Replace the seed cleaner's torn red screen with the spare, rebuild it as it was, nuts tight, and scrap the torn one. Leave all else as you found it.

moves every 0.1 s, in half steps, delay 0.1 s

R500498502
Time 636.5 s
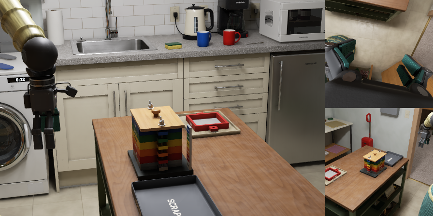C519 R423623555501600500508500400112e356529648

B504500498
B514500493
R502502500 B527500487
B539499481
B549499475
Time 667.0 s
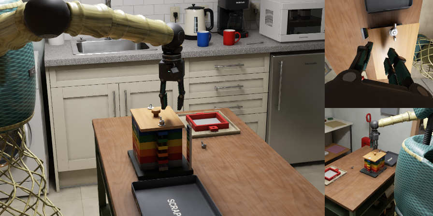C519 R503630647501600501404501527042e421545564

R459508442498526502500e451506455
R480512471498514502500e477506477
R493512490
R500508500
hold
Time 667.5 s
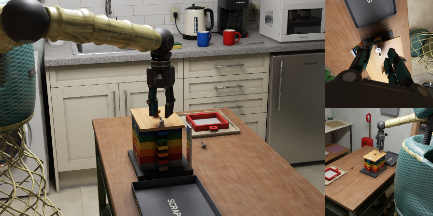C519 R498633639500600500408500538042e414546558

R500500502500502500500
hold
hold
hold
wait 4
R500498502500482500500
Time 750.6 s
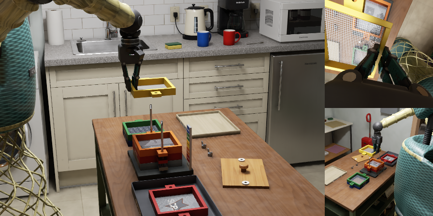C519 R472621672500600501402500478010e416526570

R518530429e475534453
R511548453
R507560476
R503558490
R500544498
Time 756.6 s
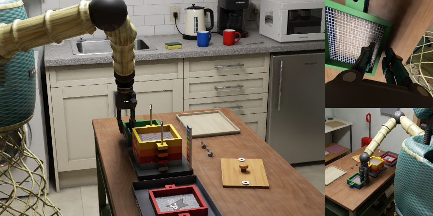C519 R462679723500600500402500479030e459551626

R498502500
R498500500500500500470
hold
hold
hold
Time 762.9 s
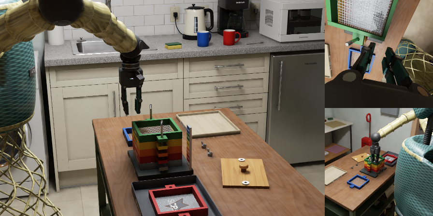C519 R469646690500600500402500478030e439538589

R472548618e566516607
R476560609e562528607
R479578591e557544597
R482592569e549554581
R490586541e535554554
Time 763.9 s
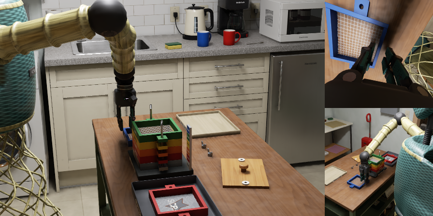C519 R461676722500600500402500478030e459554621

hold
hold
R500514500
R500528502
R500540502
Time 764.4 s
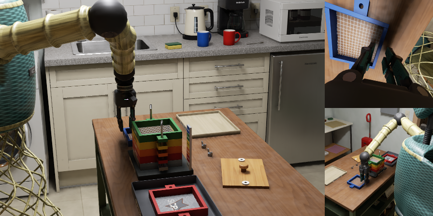C519 R461678722500600500402500478030e459556622

R500542502
R498530502
R498516500
R500506500
hold
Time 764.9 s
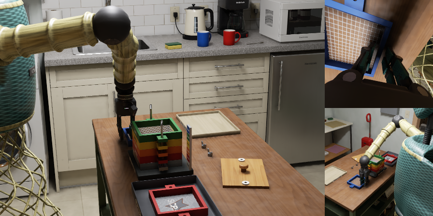C519 R461686723500600500402500478030e461561624

hold
R500500500500502500470
hold
hold
hold
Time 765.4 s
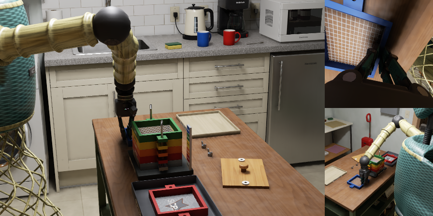C519 R461686723500600500402500479010e461561624

hold
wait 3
R500484500
R500462500
R500430500
R500404500
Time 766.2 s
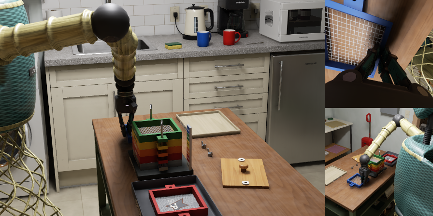C519 R461678722500600500402500479010e459555622

R502384496
R501378490
R505376480
R508378468e453438444
R511386451e448450431
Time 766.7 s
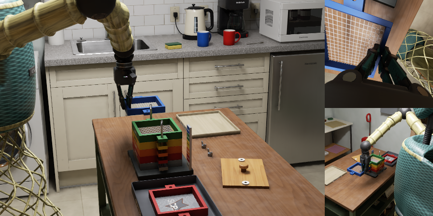C519 R462646718500600500402500479010e449536611

R516396435e446462423
R522412417
R523430401
R526454388
R528470382
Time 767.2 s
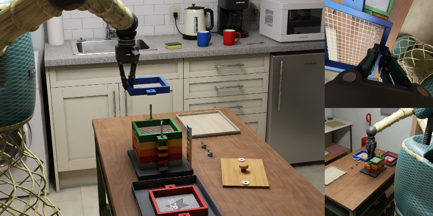C519 R468624695500600501402500479010e432530586

R529480378
R530486380498498498500
R526496388
R521508405
R516530429
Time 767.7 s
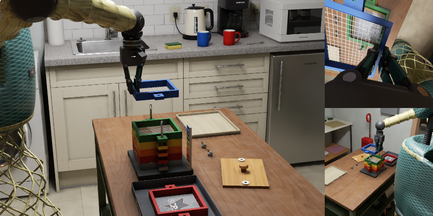C519 R474622664500600501402500478010e415535564

R512548455e490536472
R507558478
R503558490
R500544498
R498528502
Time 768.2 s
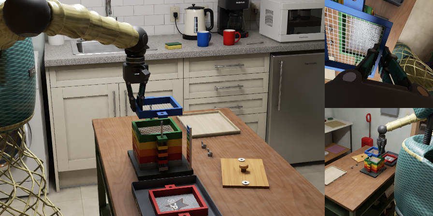C519 R476636658500600500402500478010e416543560

R498520500
R500514500
hold
R500500502
hold
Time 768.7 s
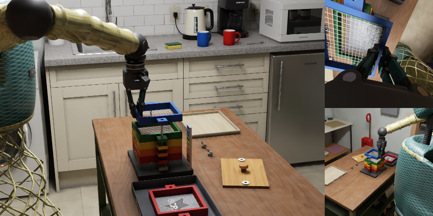C519 R476639657500600500402500478010e417544560

hold
hold
hold
R500512500
R500528500
R500538502
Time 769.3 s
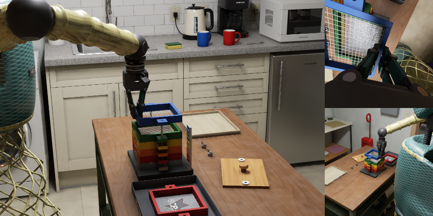C519 R476642657500600500402500478010e417545560

R498540502
R498530500
R500516500500500500520
hold
R498502502
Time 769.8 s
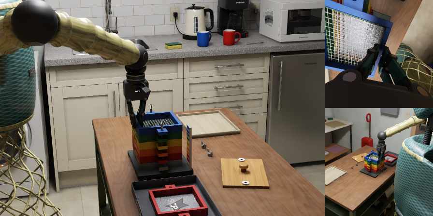C519 R476649657500600500402500478026e419548561

hold
hold
hold
R500482500
R502460500
R504428500
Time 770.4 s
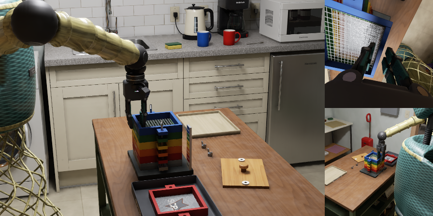C519 R476646657500600500402500478030e418546561

R510404499500498500500e476466495
R526408497500492500500
R548432491500484500504
R579468486500476500500
R601500482500470500506
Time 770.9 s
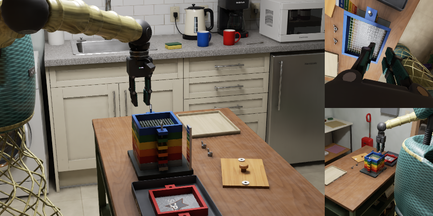C519 R484626656500600500405500470033e416540562

R615524482500466500500
R621538479500464500503
R623544477498464498500
R625546477498464498500
R625546479500462498500
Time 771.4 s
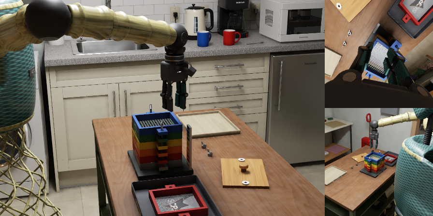C519 R515633650499600500419499441039e431549572

R623546479500462498505
R623548477500464498500
R623550477500464496500
R617558480500464496500
R609570482500466496504
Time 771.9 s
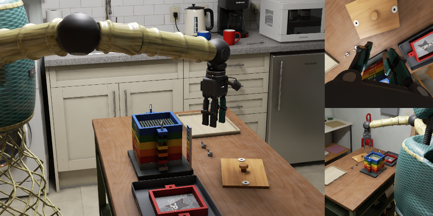C519 R548645644499600501444500417044e448565589

R591584485498472496500
R571594488498478498500
R544588492498486498500
R522572497
R506544498500498496500
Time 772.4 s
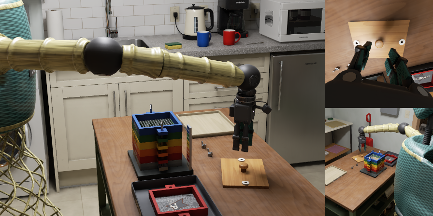C519 R568667640498600500462500408048e457583605

R500524500
R500508500
hold
hold
hold
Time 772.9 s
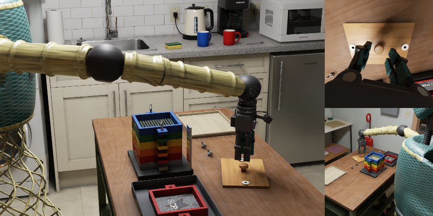C519 R568672640500600500462500407048e457585604

R500514500
R500530502500500500503
R500544502500500500503
R500544502500500500503
R498532502
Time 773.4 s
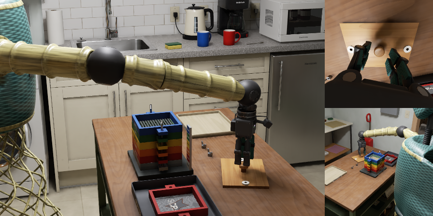C519 R568679640500600500462500407051e458589606

R500516500
R500506500
hold
R498500502500500500460
R498500500498500500460
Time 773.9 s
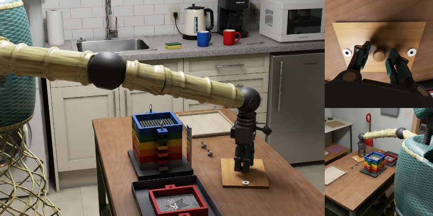C519 R568682640500600500462500407051e458591607

R500498500498500500460
R500498502500500500465
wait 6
R500496502
hold
hold
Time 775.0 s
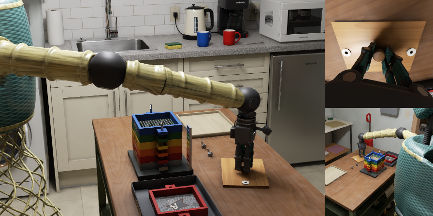C519 R568683640500600500462500407029e458591607

hold
R498482500
R498464500
R498446500
R496436502
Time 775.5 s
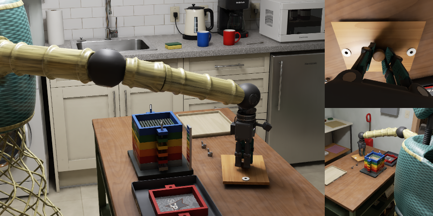C519 R568676640500600500462500407029e457587605

R492432502
R490434503500498500500
R486436505
R482436505500498500500
R478438507500498500500
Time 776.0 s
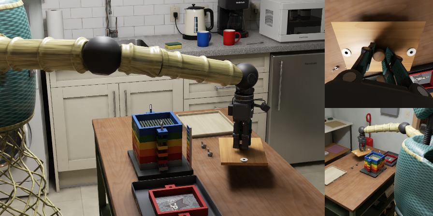C519 R565659641500600500464500407029e455576600

R474440507500496502500
R470442508500496502500
R466444510500496500500
R461448512500496500500
R459450512500496500500
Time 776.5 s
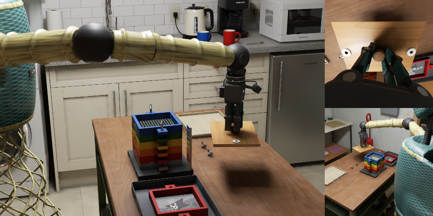C519 R556644643501600500467500406029e449566592

R455454514500494502500
R451458515500494502500
R449464515502494502500
R447466515502494502500
R445470517500494500500
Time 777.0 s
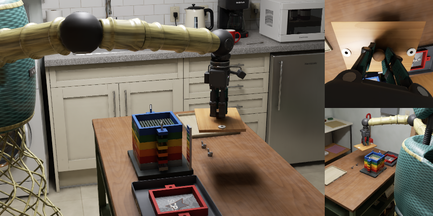C519 R543634647500600500472500404029e443558584

R443472517500494500500
R441476517500492502500
R441478517500492502500
R441482517500494502500
R441482517500494500500
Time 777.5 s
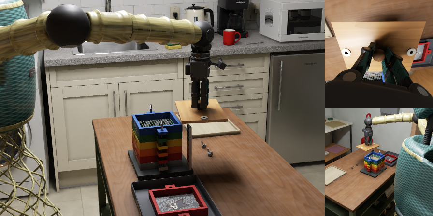C519 R527628652500600500478500402029e436552576

R441482517502492500500
R439482517502492502500
R441480517500494502500
R441482519500494502500
R439482519500494502500
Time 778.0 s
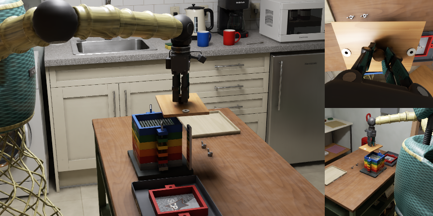C519 R511624656500600500484500401029e429548570

R439482517500492500500
R441484517500492500500
R443492517500494502500
R453504515500494502500
R464520510
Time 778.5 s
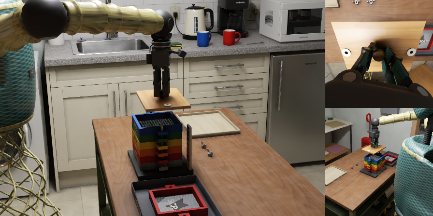C519 R496622661500600500491500400029e424545566

R478538505
R490546503
R496540502500498500500
R498528502
R498518502
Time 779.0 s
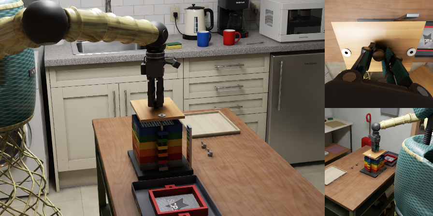C519 R493632661500600500492500400029e425549566

R500512500
hold
hold
hold
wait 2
R500506502
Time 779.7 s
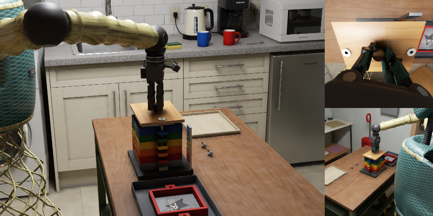C519 R493634661500600500492500400029e425550566

R500512502
R498516502
R498516500
R498514500
R500508500500500500519
